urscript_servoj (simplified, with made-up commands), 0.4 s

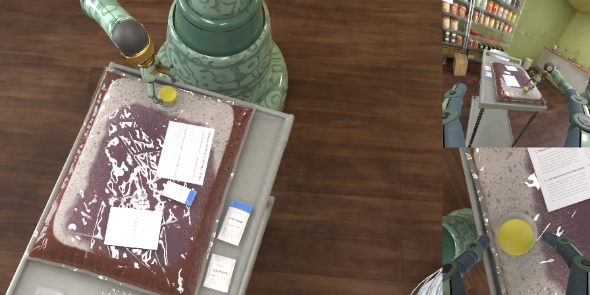R joints -30 34 55 123 65 -96 62, 213 -411 887, 36 9 -93, 24 -97 0, 47, tips 0 -29 96, 0 29 97. L joints 37 34 -4 124 -70 70 -98, 341 69 1147, 10 -99 -7, -94 -12 32, 83, tips 0 50 96, 0 -49 97. Torso joints 375. Camera 721 -816 2097, -25 29 -92, 76 65 0
right: servoj([-0.5272, 0.5981, 0.9641, 2.1501, 1.1293, -1.6710, 1.0855])
right: rq_move(112)
right: set_thumb([0.000, -0.029, 0.096])
right: set_index([0.000, 0.029, 0.097])
left: servoj([0.6476, 0.5966, -0.0637, 2.1659, -1.2131, 1.2192, -1.7174])
left: rq_move(0)
left: set_thumb([0.000, 0.050, 0.096])
left: set_index([0.000, -0.049, 0.097])
set_torso([0.375])

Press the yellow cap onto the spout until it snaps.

right: servoj([-0.5271, 0.5976, 0.9632, 2.1495, 1.1293, -1.6702, 1.0853])
right: rq_move(189)
right: set_thumb([0.000, -0.016, 0.096])
right: set_index([0.000, 0.017, 0.097])
